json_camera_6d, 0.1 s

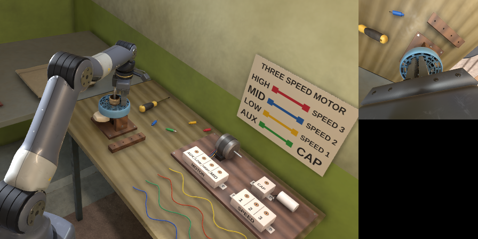R -224 -72 1290, -12 78 61, 3 62 -79, 7. Base. Camera 869, 14 -79 -60
{"arm": {"position": [-0.224, -0.072, 1.290], "rotation": [0.992, 0.082, 0.098, 0.027, 0.616, -0.787], "gripper": 0.007}, "base": [0.000, 0.000, 0.000]}

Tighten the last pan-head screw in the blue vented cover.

{"arm": {"position": [-0.224, -0.072, 1.289], "rotation": [0.991, 0.129, 0.031, -0.054, 0.609, -0.792], "gripper": 0.000}, "base": [0.000, 0.000, 0.000]}
